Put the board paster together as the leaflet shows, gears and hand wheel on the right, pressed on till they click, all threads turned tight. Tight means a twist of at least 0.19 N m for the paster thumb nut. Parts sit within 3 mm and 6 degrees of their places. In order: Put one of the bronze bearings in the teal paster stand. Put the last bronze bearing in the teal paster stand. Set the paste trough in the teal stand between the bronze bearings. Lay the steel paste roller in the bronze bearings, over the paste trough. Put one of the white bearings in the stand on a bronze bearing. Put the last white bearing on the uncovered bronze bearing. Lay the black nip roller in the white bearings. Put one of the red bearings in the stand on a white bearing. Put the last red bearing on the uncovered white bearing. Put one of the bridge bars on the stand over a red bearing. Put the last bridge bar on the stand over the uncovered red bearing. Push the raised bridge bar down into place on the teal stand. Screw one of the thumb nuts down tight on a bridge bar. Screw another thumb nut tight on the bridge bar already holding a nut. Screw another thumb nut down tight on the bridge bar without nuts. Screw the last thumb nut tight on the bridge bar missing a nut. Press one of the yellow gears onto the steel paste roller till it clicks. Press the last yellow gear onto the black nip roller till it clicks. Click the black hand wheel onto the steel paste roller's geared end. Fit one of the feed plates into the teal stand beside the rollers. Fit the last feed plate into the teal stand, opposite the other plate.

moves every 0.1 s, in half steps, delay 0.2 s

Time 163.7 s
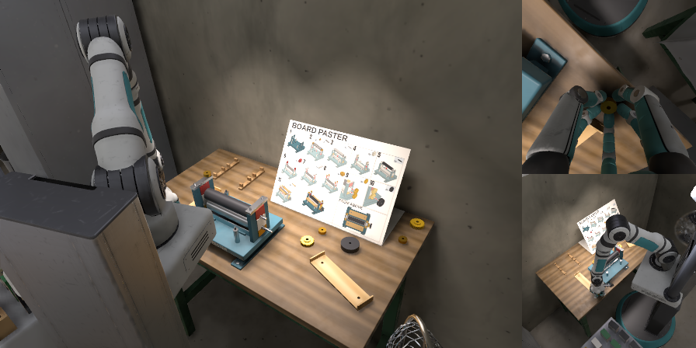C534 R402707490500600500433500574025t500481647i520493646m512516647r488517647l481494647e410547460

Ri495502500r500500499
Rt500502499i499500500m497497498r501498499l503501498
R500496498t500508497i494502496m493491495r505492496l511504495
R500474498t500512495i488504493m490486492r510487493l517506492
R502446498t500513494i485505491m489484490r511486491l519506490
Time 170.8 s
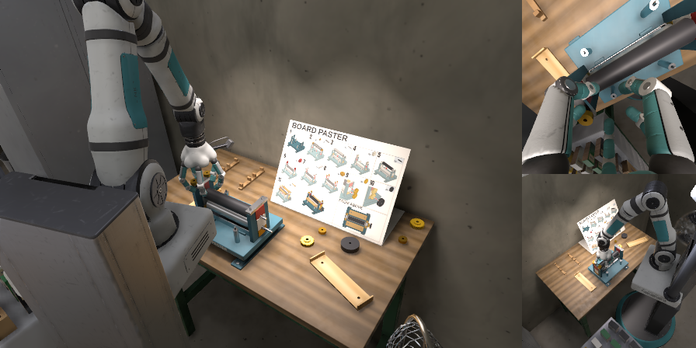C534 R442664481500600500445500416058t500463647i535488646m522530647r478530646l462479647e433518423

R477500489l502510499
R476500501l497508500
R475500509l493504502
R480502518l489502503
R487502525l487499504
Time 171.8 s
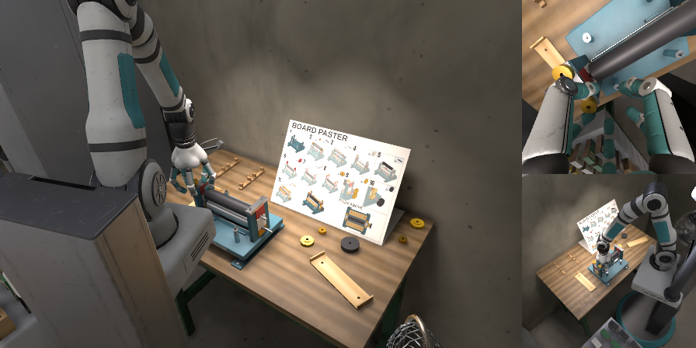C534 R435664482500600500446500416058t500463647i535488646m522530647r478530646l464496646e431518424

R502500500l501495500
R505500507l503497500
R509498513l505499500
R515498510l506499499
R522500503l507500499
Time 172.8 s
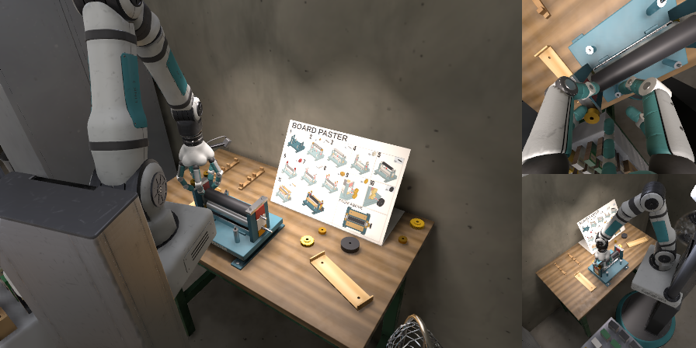C534 R441664485500600500446500416058t500463647i535488646m522530647r478530646l459483648e433519425

R493498471l507506497
R484500480l502509499
R477502489l498508500
R476500501l495505501
R477500511l492503503
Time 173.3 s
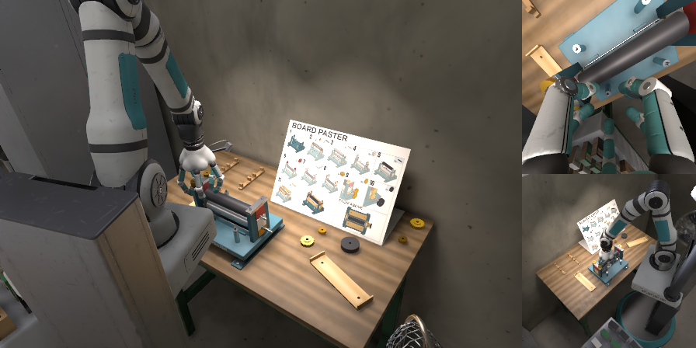C534 R440664478500600500446500416058t500463647i535488646m522530647r478530646l474489644e432517422

R482500520l490500504
R487500525l488497504
R499502526l487496504
R509500525l489492503
R518498516l493490503
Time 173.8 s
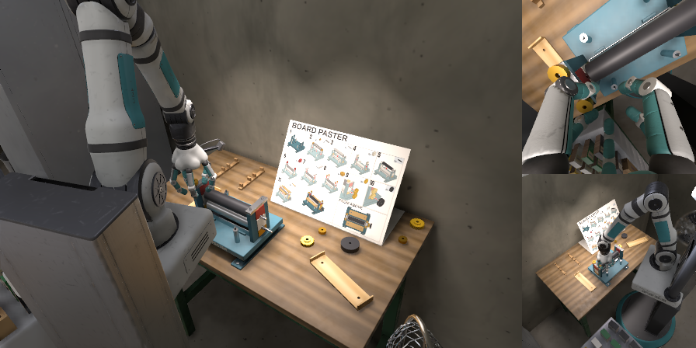C534 R435664481500600500446500416058t500463647i535488646m522530647r478530646l470497644e431518424

R523498507l498489502
R527498495l502491500
R526500485l506496499
R521500476l510497498
R513500471l514501498
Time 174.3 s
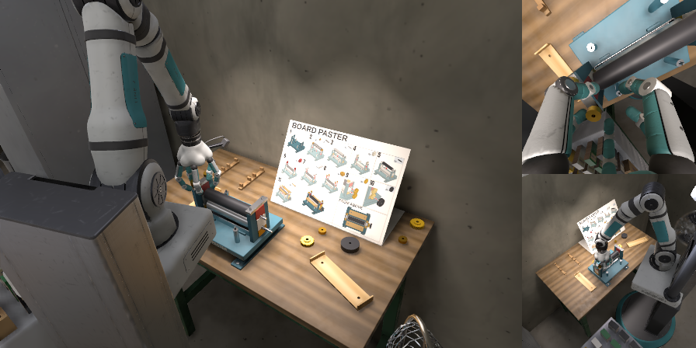C534 R439664485500600500446500416058t500463647i535488646m522530647r478530646l453488649e432519426

R504500468l515505497
R495498469l514509497
R486498478l510511497
R477500487l504511498
R476502501l499509500
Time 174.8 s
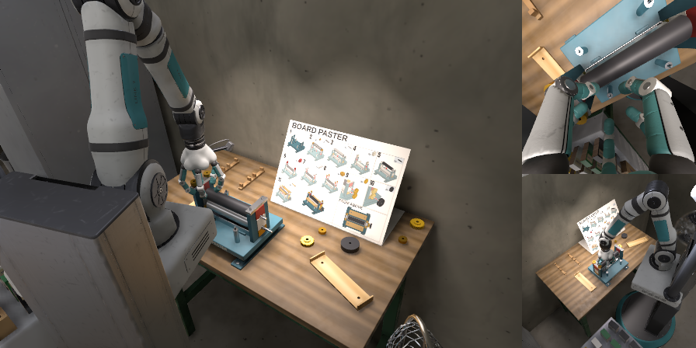C534 R442664479500600500445500416058t500463647i535488646m522530647r478530646l470481645e433517422

R477502511l494506502
R480500518l490503504
R485500522l487499505
R494502517l485495506
Rl484494505
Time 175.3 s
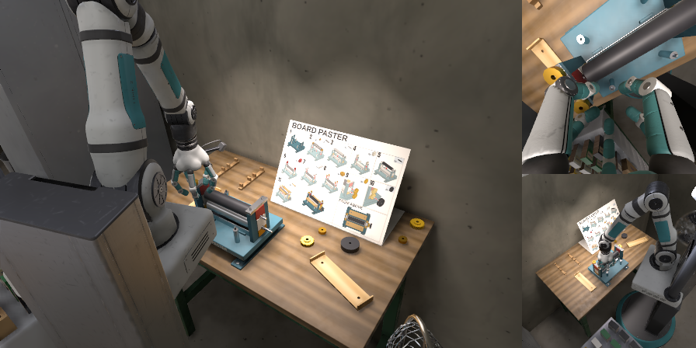C534 R436664480500600500446500416058t500463647i535488646m522530647r478530646l477496642e431518423

Rl486493504
Rl491493502
R502498500l495493501
R505498507l504495499
R509498513l507498499
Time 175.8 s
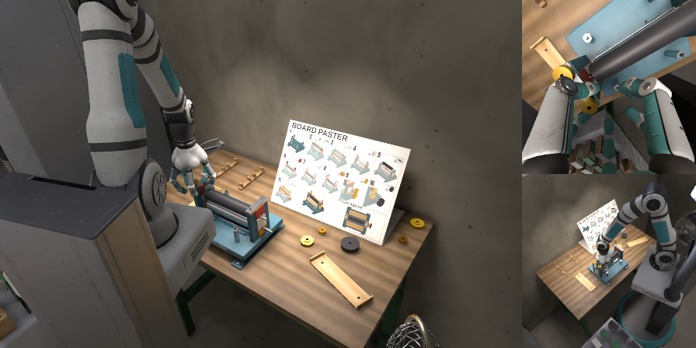C534 R435665483500600500446500416058t500463647i535488646m522530647r478530646l458491648e431518425

R515498512l508500498
R524498505l509500498
R527498493l509500498
R524498481l510501498
R519500472l511503497
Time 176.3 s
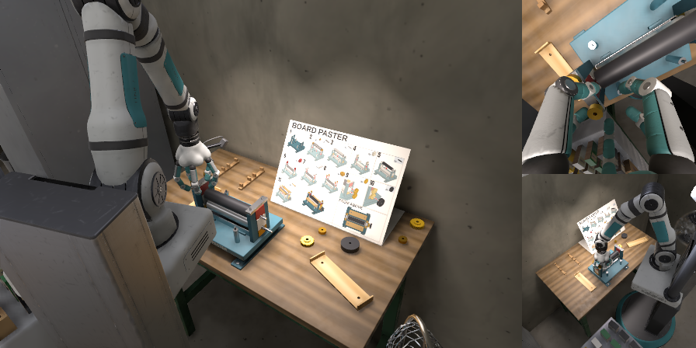C534 R439664486500600500446500416058t500463647i535488646m522530647r478530646l458487648e433519426

R514500469l511506497
R504498468l510506497
R493498471
R484500480l502505500
R479500492l496504501
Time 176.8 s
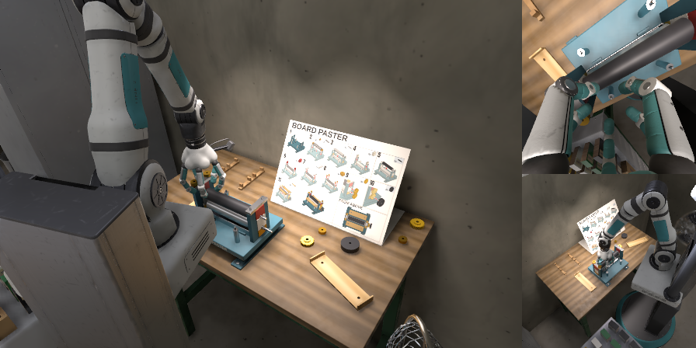C534 R442664480500600500445500416058t500463647i535488646m522530647r478530646l472486645e433517422

R478500501l493502502
R479500512l489502503
R482500520l487499504
R487500527l486496504
R499500528l485494504
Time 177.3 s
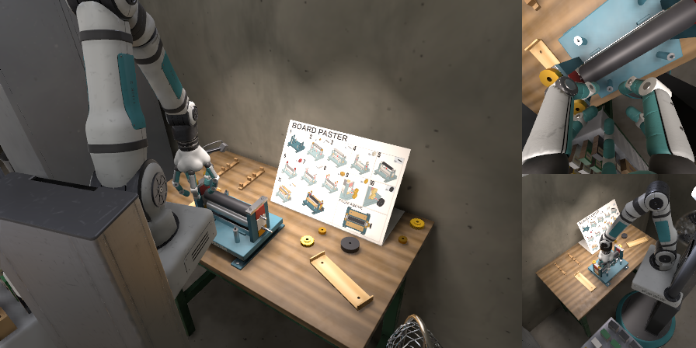C534 R437664479500600500446500416058t500463647i535488646m522530647r478530646l474495643e431518423

R509500525l489491503
R518500516l494490502
R524498505l499491501
R525498493l502495500
R524498485l505498500
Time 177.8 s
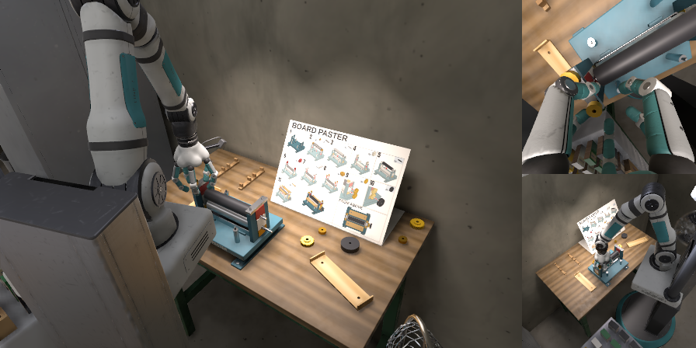C534 R438665485500600500446500416058t500463647i535488646m522530647r478530646l456488648e432519426

R519498476l507501499
R513500471l511503498
R503500470l513506497
R493500471l513508497
R484498478l510509498
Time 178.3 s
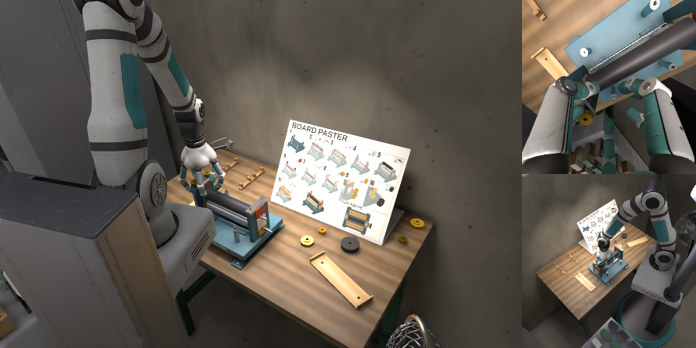C534 R442664482500600500446500416058t500463647i535488646m522530647r478530646l457479648e433518424

R479500488l505509499
R476500501l499508500
R475502511l495507501
R480502518l490505503
R485502524500496500500l485504505
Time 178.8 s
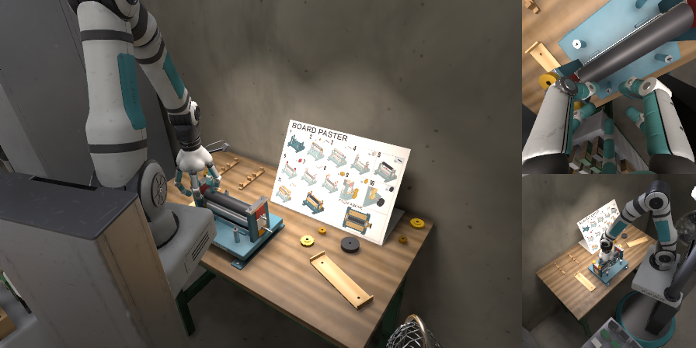C534 R439664479500600500445500416058t500463647i535488646m522530647r478530646l477486643e432517422

R486502531500488500500l482500506
R486502535500478500500l478495507
R485502539500474500500l476490508
R488500531500474500500l488491503
R494498515500484500500l502495500
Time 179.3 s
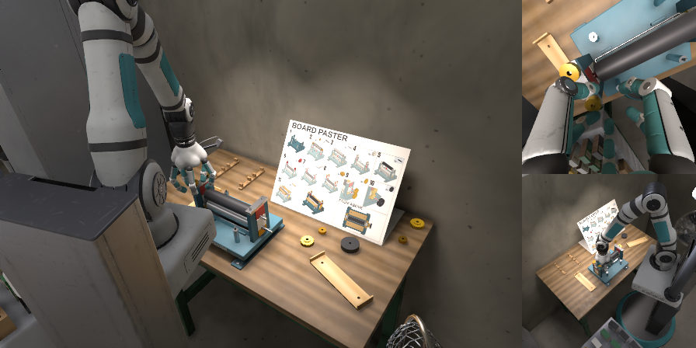C534 R434664486500600500456500410058t500463647i535488646m522530647r478530646l463495647e430519428

Rl507497499
Rl507499499
R502498498502500500500l504500499
hold
hold
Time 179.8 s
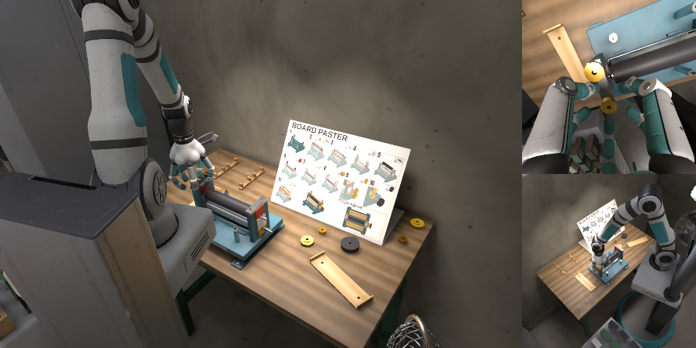C534 R432665490500600500465500406058t500463647i535488646m522530647r478530646l463488647e430520429

R500498496t500502500i499500500m499499500r501499500l502501500
Rt500505500i496501500m497496500r503496500l505501500
R500498498500502500500l505501500
R500498498500504500500t500505500i496502500m497496500r503496500l505501500
R500498498500504500500t500505500i496502500m497496500r503496500l505502500
